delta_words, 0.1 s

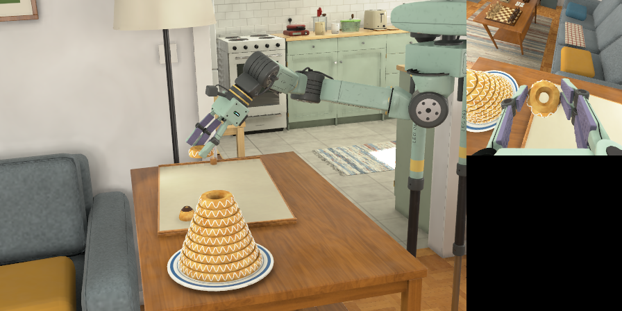R -102 381 1342, -66 73 -16, -37 -13 92, 59. Base. Camera 614, -1 29 96, 100 5 0

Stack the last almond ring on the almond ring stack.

R right 12 up 7 near 54 ccw 5 close 3 B500500500
